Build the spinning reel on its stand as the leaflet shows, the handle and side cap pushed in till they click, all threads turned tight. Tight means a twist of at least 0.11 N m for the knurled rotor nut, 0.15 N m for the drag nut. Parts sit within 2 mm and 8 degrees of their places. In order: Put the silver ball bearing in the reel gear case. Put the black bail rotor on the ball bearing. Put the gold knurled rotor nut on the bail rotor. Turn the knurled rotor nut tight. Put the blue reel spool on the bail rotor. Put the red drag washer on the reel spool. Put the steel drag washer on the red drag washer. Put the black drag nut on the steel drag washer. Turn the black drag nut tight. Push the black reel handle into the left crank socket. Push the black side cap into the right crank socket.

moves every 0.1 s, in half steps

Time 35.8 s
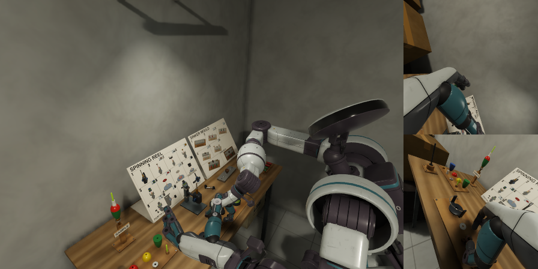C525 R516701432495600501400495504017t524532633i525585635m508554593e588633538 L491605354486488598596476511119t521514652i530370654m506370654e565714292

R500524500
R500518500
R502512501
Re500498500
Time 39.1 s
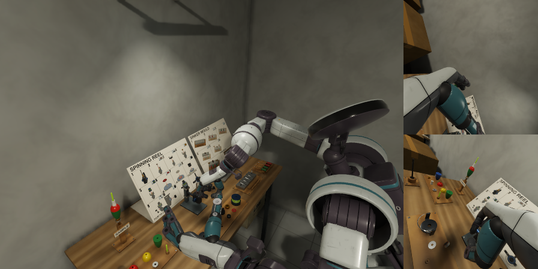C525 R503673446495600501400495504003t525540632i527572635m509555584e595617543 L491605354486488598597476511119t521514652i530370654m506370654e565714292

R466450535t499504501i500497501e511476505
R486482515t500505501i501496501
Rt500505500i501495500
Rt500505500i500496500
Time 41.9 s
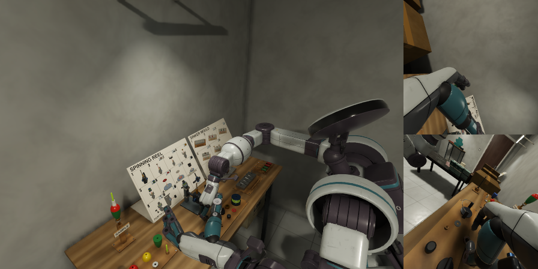C525 R503698438497600496442495419017t524532633i526585635m509555593e597639546 L491605354486488598597476511119t521514652i530370654m506370654e565714292

R500510500
R500518500
R500522500
R501524498
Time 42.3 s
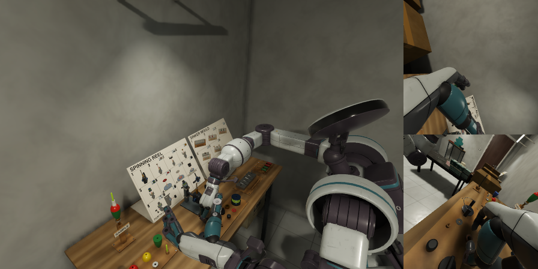C525 R503701438497600496442495419017t524532633i526585635m509555593e597641545 L491605354486488598597476511119t521514652i530370654m506370654e565714292

R500522500
R500518500
R500512500
hold
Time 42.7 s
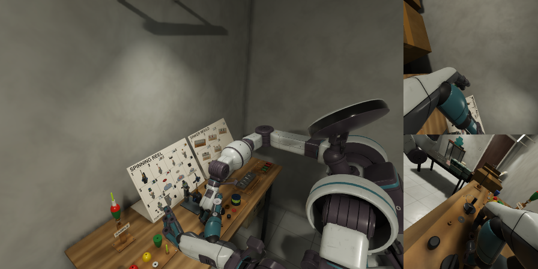C525 R503705438497600496442495419017t524532633i526585635m509555593e597643545 L491605354486488598597476511119t521514652i530370654m506370654e565714292

hold
Rt500502500i500499500
Rt500505500i500496500
hold
Ri501496500
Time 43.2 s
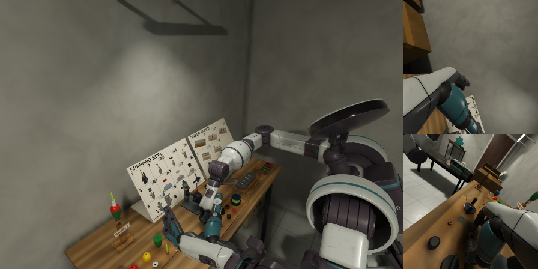C525 R503705438497600496442495419011t524536633i526581635m509555593e597643545 L491605354486488598597476511119t521514652i530370654m506370654e565714292

Ri501496500
Rt500501500i501496500
Rt500502500i500496500
Rt500503500i500496500
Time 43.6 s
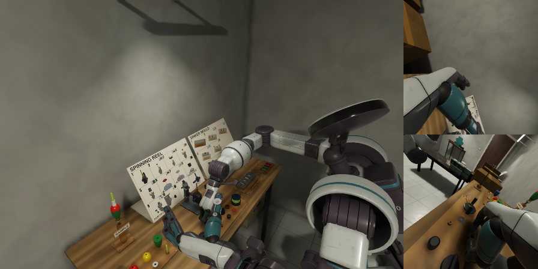C525 R503705438497600496442495419007t524538633i527577635m509555593e597643545 L491605354486488598597476511119t521514652i530370654m506370654e565714292

Ri500499500
Rt500500499
Rt500502499i500497499m500500497
Rt500502498i500496498m500499496
Rt501504499i501495499
Rm500500496
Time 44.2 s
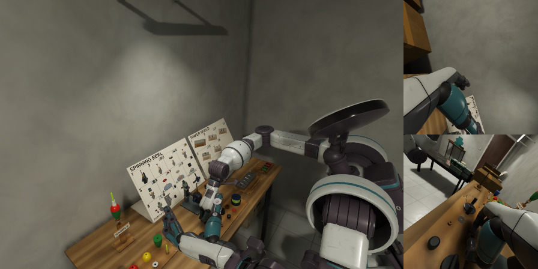C525 R503704438497600496442495419006t524539633i527575635m509554589e597643545 L491605354486488598597476511119t521514652i530370654m506370654e565714292

Rm500500496
Rt500504499m500500496
Ri500496498m500500496
Rm500500496
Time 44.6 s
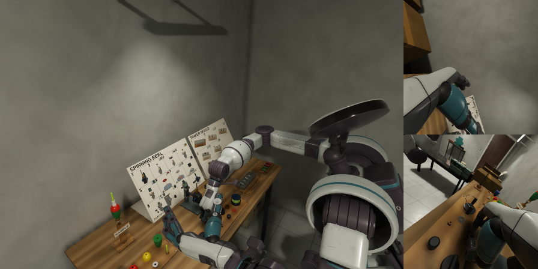C525 R503704438497600496442495419005t524539633i527575635m509554584e597643545 L491605354486488598597476511119t521514652i530370654m506370654e565714292

R500496500
R500486500m500500497
R498466503498504499500e501476503
R493444507498510499500t501505498i501495498m500501498e505458508
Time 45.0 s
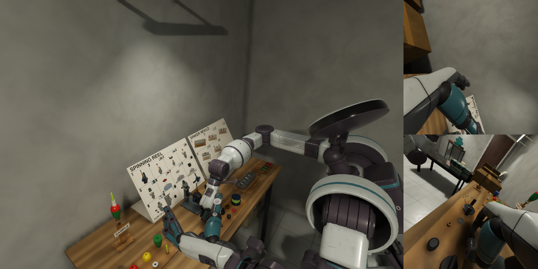C525 R503702438497600496441495419005t524539633i527575635m509554580e597642545 L491605354486488598596476511119t521514652i530370654m506370654e565714292

R488420516500518500500
R484402525502526501500
R478392534500532500500e514430511
R475390539500534500500e511422505
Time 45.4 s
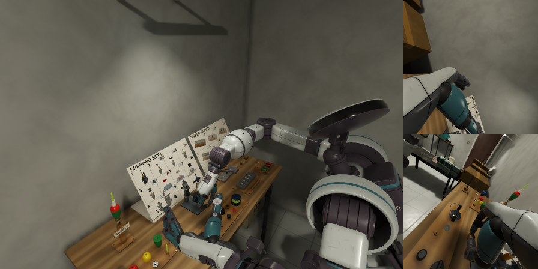C525 R500683443496600496429495430006t524539633i527574635m509555579e599629547 L491605354486488598597476511119t521514652i530370654m506370654e565714292

R469394544500534500500e512424503
R467400548502532501500e510432499
R466416549500530500500e510444499
R466432549500526500500
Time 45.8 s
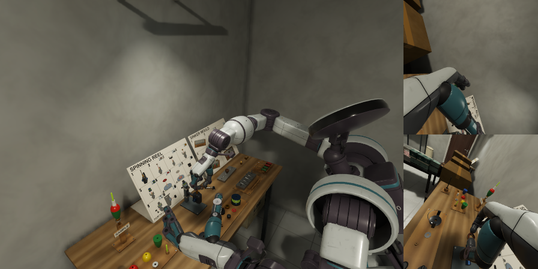C525 R494663452496600497415494448006t524539633i527574635m509555579e601616548 L491605354486488598597476511119t521514652i530370654m506370654e565714293

R470460547500522500500
R475486539502514501500
R483508527502508501500
R490518512
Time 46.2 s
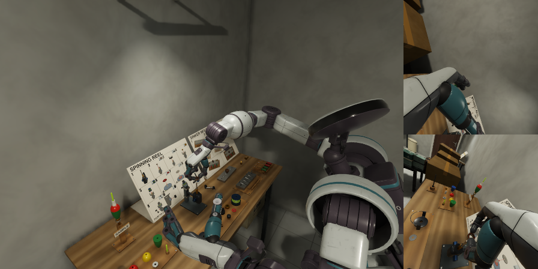C525 R489658460495600497410495458006t524539633i527574635m509555579e602613548 L491605354486488598597476511119t521514652i530370654m506370654e565714293

R496516502
hold
hold
hold
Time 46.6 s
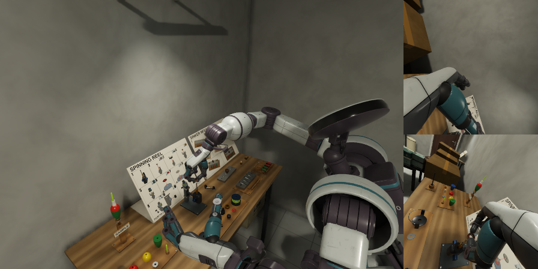C525 R488660460495600498409494458006t524539633i527574635m509555579e602614548 L491605354486488598597476511119t521514652i530370654m506370654e565714293

R499504502496500495500
R498508503492500490500
R498516503492500490500
R500520500
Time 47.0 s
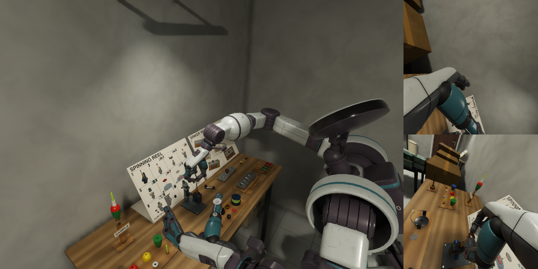C525 R488662460500600494409497458006t524539633i527574635m509555579e601616548 L491605354486488598596476511119t521514652i530370654m506370654e565714293

R501524498e497504498
R501522498
R500522500
R500524500
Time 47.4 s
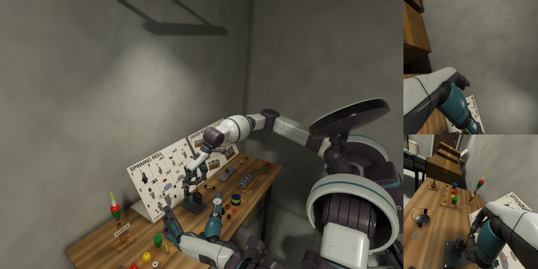C525 R488667460500600493409498458006t524539633i527574635m509555579e601618548 L491605354486488598597476511119t521514652i530370654m506370654e566714293

R499524502
R500524500
R500524500
R501524498
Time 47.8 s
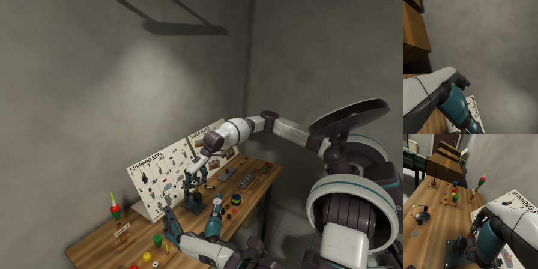C525 R488671460500600493409497458006t524539633i527574635m509555579e601621548 L491605354486488598597476511119t521514652i530370654m506370654e566714293

R500524500
R500524500
R500524500
R500524500e498502499
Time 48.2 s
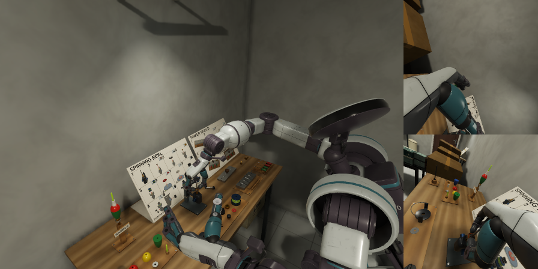C525 R488676460500600493409498458006t524539633i527574635m509555579e601624549 L491605354486488598597476511119t521514652i530370654m506370654e566714293

R500520500e498500499
R500516500e498504499
R500516500e501512503
R500510500
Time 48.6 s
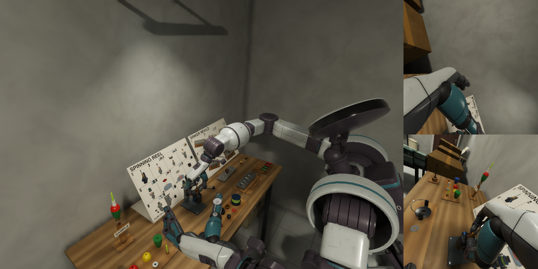C525 R488680460500600493409497458006t525539633i527574635m509555579e601624549 L491605354486488598597476511119t521514652i530370654m506370654e565714293

hold
R500502500t500504499m500501499
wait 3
Rt500502500i500498499
Rt501500500i500499500
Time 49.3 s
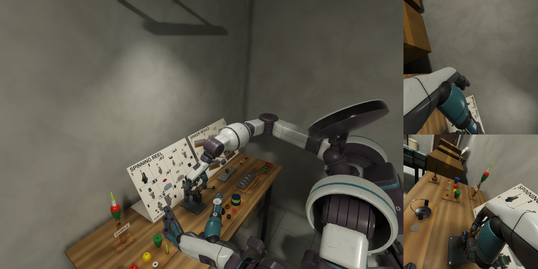C525 R488680460500600493409497458006t524539633i527574635m509556579e600625549 L491605354486488598597476511119t521514652i530370654m506370654e565714292

Rt500499500i500501500
hold
Rt500498500i500502500
Rt500498500i500502500
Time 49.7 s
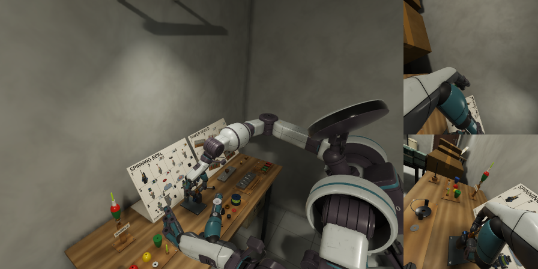C525 R488680460500600493409498458008t524538633i527576635m509556579e601625549 L491605354486488598597476511119t521514652i530370654m506370654e565714292

Rt500494501i499505500m500500501
Rt500496500i499506500m500499506
Rt500499500m500500507
Ri500502500m500500507
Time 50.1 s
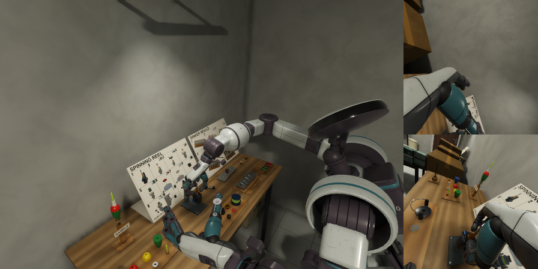C525 R488681460500600493409497458015t524533633i526582635m509555584e601625549 L491605354486488598597476511119t521514652i530370654m506370654e565714292

R500494500m500500507
R500482500m500499506
R500462500m500499505
R500440500
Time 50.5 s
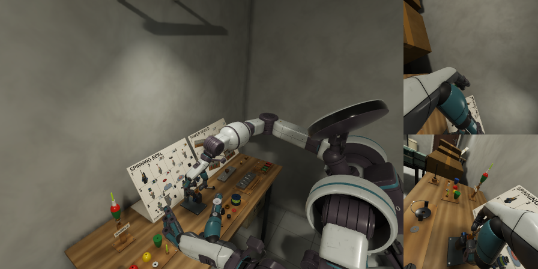C525 R488677460500600493409497458014t524534633i526582635m509555592e601623549 L491605354486488598597476511119t521514652i530370654m506370654e565714292

R500428500e502462497
R498430499e502460497
R500446500e500468496 Le502500501
R500466500
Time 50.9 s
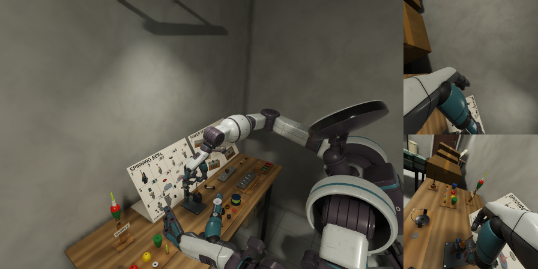C525 R489664460500600494409497458013t524534633i526582635m509554593e601617548 L491606354486488598596476511119t521514652i530370654m506370654e565714292

R497476501
hold
hold
R500500500
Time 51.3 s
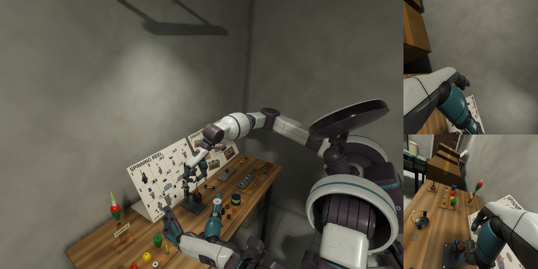C525 R488661460500600493409497458013t524534633i526582635m509554593e601615548 L491605354486488598597476511119t521514652i530370654m506370654e565714292

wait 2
Rt500497505i498505507
Rt500484516i496519517
Rt499469519i496536517
Rt498461513i498535509
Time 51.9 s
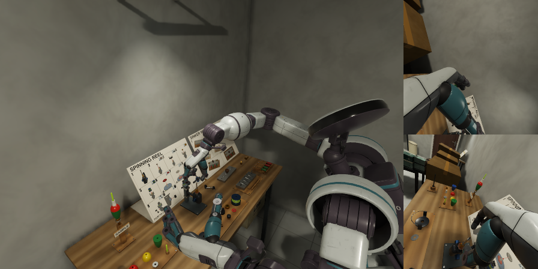C525 R488661460500600493409497458041t524518649i522604653m509554593e601615548 L491605354486488598597476511119t521514652i530370654m506370654e565714292

Rt499470504i500526500
Rt498484499
Rt498493498
Rt499497499i500501500
